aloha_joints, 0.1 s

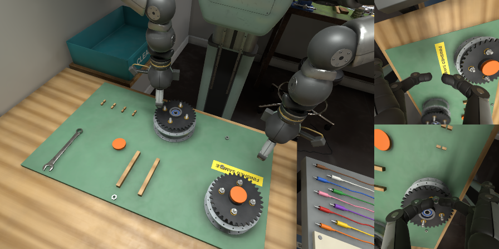R joints 99 37 -113 131 -72 -5 -19, 376 -155 111, -1 0 -100, -94 -34 1, 7, tips 0 -14 128, 23 92 138, 0 11 130, -23 92 138. L joints 111 41 -122 118 -67 6 -35, 463 210 144, 0 0 -100, 95 -31 -1, 16, tips 0 18 129, 23 -102 129, 0 -16 131, -23 -102 130. Torso joints 760. Base. Camera 869 65 626, -64 -15 -76, -34 94 10
[1.940, 0.709, -2.125, 2.051, -1.177, 0.108, -0.604, 0.13, 0.000, 0.018, 0.129, 0.023, -0.102, 0.129, 0.000, -0.016, 0.131, -0.023, -0.102, 0.130, 1.736, 0.648, -1.968, 2.281, -1.259, -0.086, -0.324, 0.06, 0.000, -0.014, 0.128, 0.023, 0.092, 0.138, 0.000, 0.011, 0.130, -0.023, 0.092, 0.138, 0.760, 0.000, 0.000, 0.000]

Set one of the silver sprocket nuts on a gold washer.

[1.944, 0.710, -2.123, 2.053, -1.180, 0.112, -0.602, 0.13, 0.000, 0.018, 0.129, 0.023, -0.102, 0.129, 0.000, -0.015, 0.131, -0.023, -0.102, 0.129, 1.782, 0.581, -1.992, 2.256, -1.223, -0.047, -0.169, 0.00, 0.000, -0.012, 0.127, 0.023, 0.092, 0.138, 0.000, 0.007, 0.128, -0.023, 0.092, 0.138, 0.758, 0.000, 0.000, 0.000]
